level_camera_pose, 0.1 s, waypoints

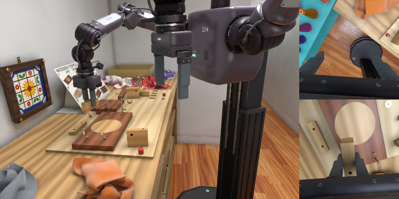R -264 293 841, 0 100 1, 92 0 -40, 23. L 43 130 469, 0 100 0, -34 0 94, 110. Base. Camera 1279, -1 32 95, 100 4 0
R434573460500600501592500460023 L511532367500600500466500594110 B500500500

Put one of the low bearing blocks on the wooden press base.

R432582446500600500598500479000
